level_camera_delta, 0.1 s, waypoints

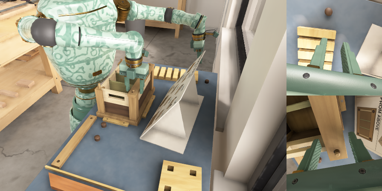R -35 508 723, 0 100 0, 95 0 -31, 52. L 319 529 1038, 19 98 -6, -32 0 -95, 27. Base. Camera 682, 0 60 80, 100 0 0

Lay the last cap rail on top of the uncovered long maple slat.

R496478497500500500500 L499499500500500499500 B500500500
